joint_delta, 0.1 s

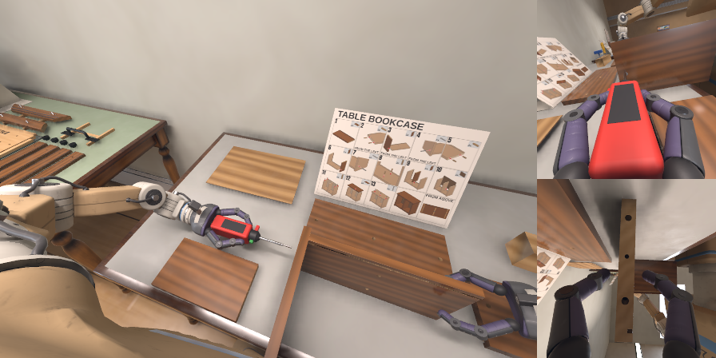R joints 64 51 -75 75 -63 41 -72, 391 -216 94, -10 84 -53, -99 -12 0, 47, tips 0 -32 146, 0 31 146. L joints 26 60 -58 79 -30 64 104, 331 240 86, 13 -99 -5, -98 -12 -16, 35, tips 0 25 145, 0 -26 146. Torso joints 485. Base. Head 28 44. Camera 95 39 578, 63 34 -70, 47 -88 0

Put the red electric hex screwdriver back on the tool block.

R559515454446445560442501t500500500i500500500 L494516516519498498512485t500460478i500555462 B500500500
